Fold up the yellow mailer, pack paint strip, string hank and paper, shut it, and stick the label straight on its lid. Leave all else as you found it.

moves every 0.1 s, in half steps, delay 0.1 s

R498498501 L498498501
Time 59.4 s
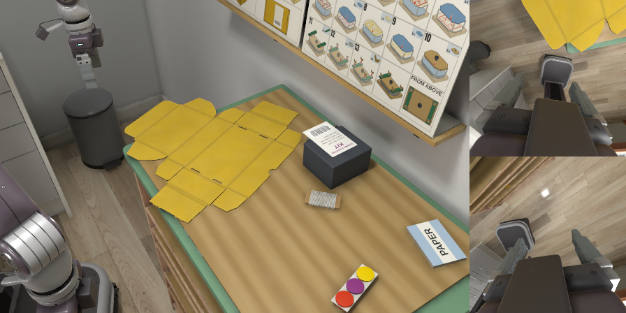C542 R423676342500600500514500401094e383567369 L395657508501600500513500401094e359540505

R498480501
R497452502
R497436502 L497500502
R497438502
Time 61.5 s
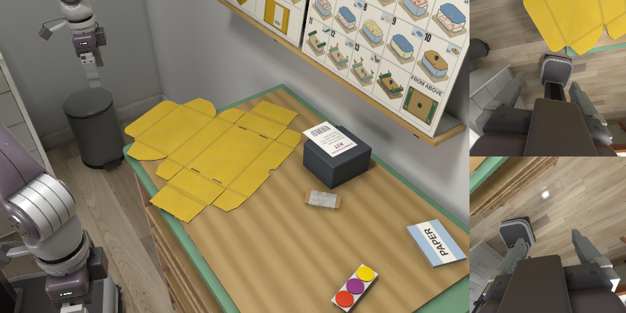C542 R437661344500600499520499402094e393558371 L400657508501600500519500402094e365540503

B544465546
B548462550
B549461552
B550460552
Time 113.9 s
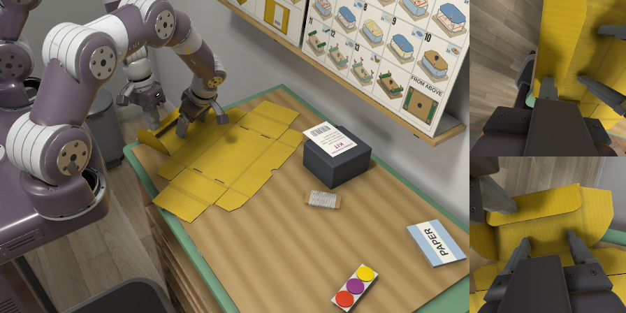C542 R451700504466591525559500581076e448594452 L430699503510599494580489441000e413573501

hold
hold
hold
hold
L497494502
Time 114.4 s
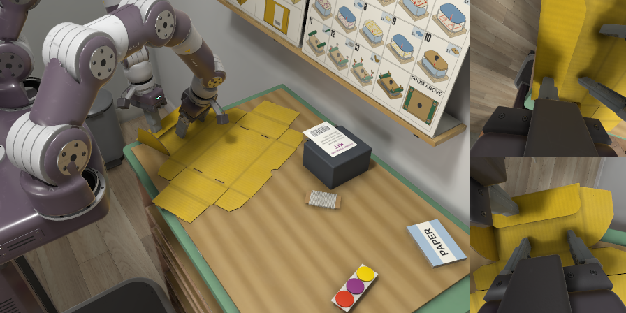C542 R451700504466591525559500581076e448594452 L430699503510599494580488441000e413574501

L490472507504500502500e488474493
L483448514506500506500
L472428526508500512500
L469428533509504513510e445444482
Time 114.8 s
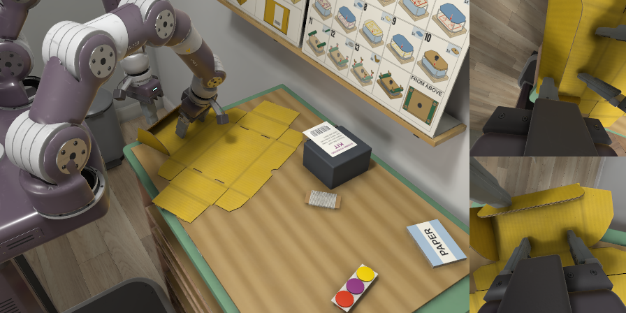C542 R451700504466591525559500581076e448594452 L427691505507600497580492440000e411568501

L489452534506518508509e463464496
L511482531499530510506
L531490542499542510500
L537494548500546507516
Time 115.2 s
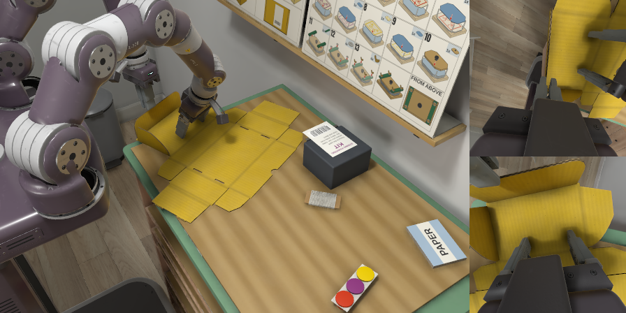C542 R451700504466591524559500580076e448594452 L427683511504600497571495430008e407559501

L538498535498540501500
L539500529496538498524
L541500528496538498500
L541500528496538498509
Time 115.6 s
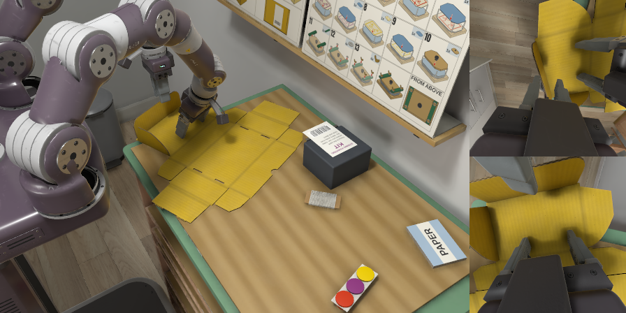C542 R451700504466591524559500580076e448594452 L437683520501600494543494410032e410563506

L541498528496538498500
L538498528496538498508e510524515
L538500528496538498500e512526514
L539500529496536498508e516528516
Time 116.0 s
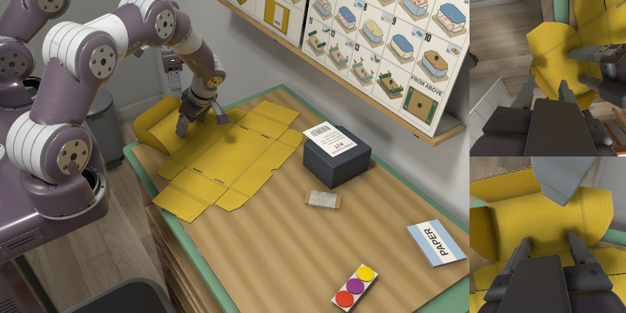C542 R451700504466591524559500580076e448594452 L446683526500600491514491401049e413568509

L538500528496536498500e517528518
L536504524496538498508e518530517
L532508522496538498500e517532515
L528512520496538498500e517534515
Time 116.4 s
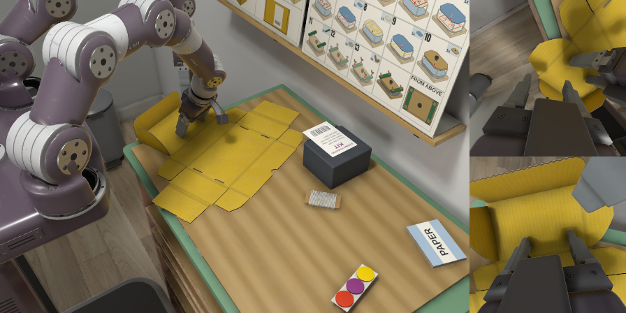C542 R451700504466591525559500580076e448594452 L453683531498599488489488401065e416573512

L523522516496538498500e519540514
L518532512497536499500e522544514
L510542508496536501500e522548512
L504546502496538501500e522548512
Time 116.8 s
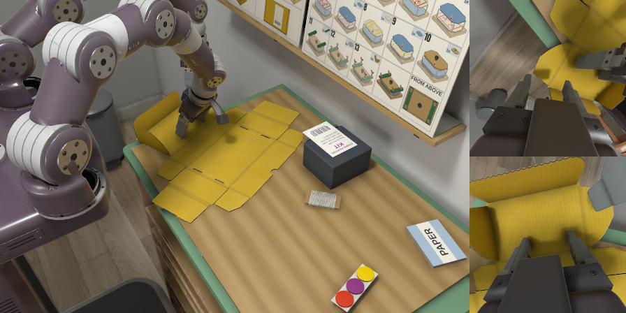C542 R451700504466591525559500580076e448594452 L458690535494599485459484410065e421584516

L501548502498536501500e520546508
L500544500498530501500e518542505
L499532498
L499520498500504500500
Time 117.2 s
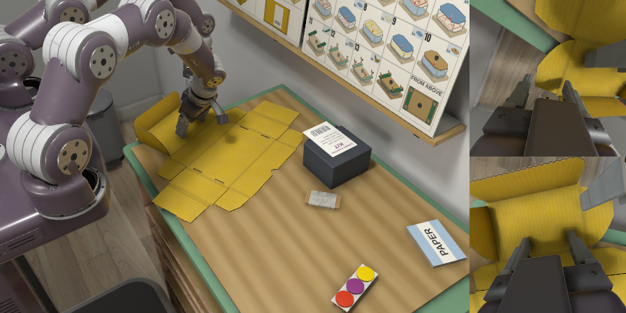C542 R451700504466591524559500580076e448594452 L458699535489598485441482421065e424592517

hold
hold
hold
hold
hold
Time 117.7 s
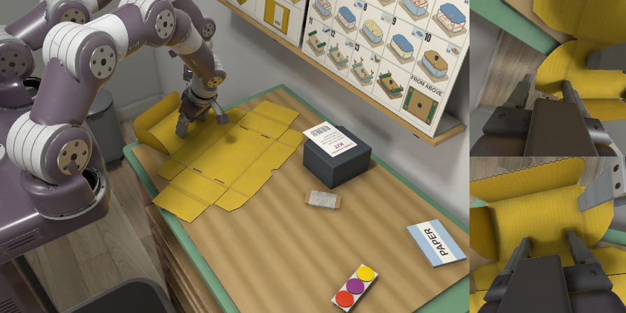C542 R451700504466591524559500580076e448594452 L458701535489598485441482421065e425594517

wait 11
L494498492
L491496482
L491492482
L490488485
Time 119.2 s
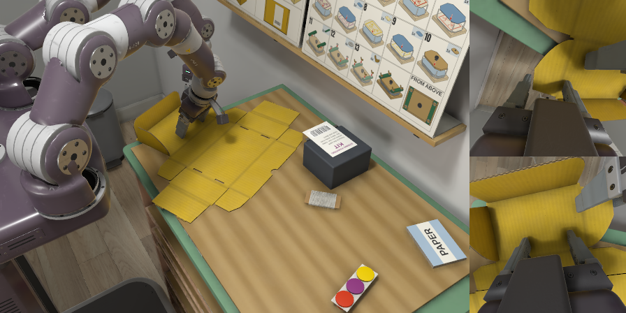C542 R451700504466591524559500580076e448594452 L457701533490598485441482421065e425592517

L491482487
L490478485498500501496
L487472480500500500500
L481470475500500500485
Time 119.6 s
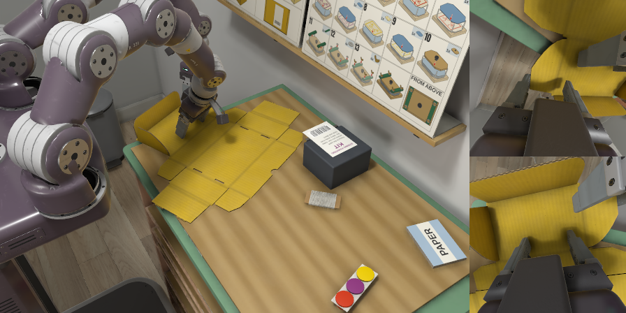C542 R451700504466591524559501580076e448594452 L456697532491599487441484421066e423588515

L476470468505500497500
L471478460510500493480
L468490456512500492500
R497508495 L466510453508502494494
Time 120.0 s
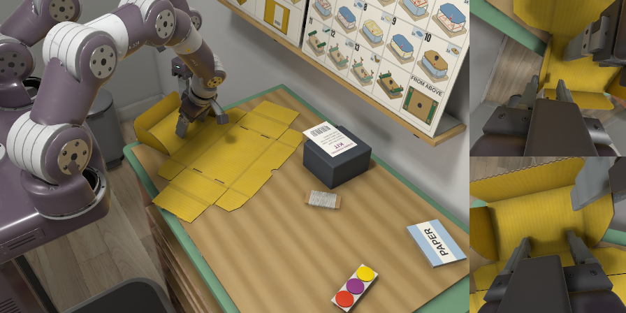C542 R451700504466591524559500580076e448594452 L452690526496600494441493420034e419575508

R499492491499500498500 L470528462500502500500
R508474480498500497500 L479536473495500503500
R531474460498502494497 L489532483495500503500
R553486436498502494497 L493522490
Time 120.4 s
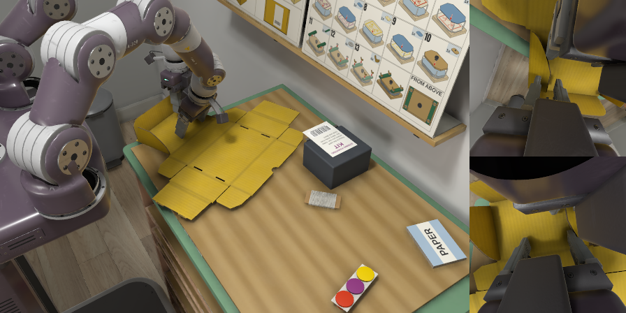C542 R451698502467591523559501581076e447592451 L447696519497600495440494420028e421576507

R563496422497500495500 L497510495
R566498419497500495500
R567500417494500494500
R566498419494500494497
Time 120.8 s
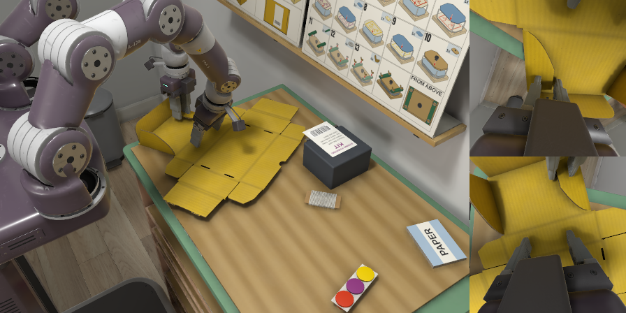C542 R466697485471593522560500580073e456587440 L446699518496600494440493420028e422578508

R563498422496500493500
R559500427496500493500 L500498500500500500504
R544508444496500493500 L504482507505500497500
R527516465494500494500 L514466517510500493507
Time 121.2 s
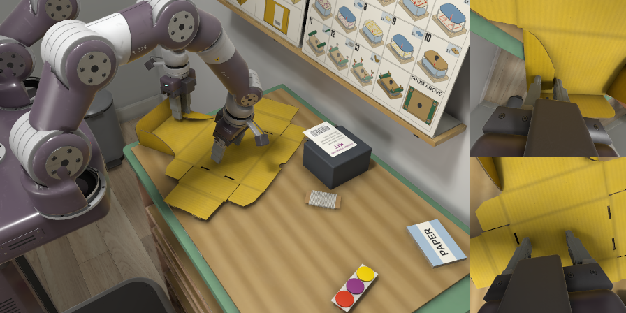C542 R478697471474595519560500580070e461586433 L446698518496600494440493420028e422578508

R512518482 L528470524510500493500
R504516495 L542484527508500494497
R499516498 L549506513
R497514499 L553520496
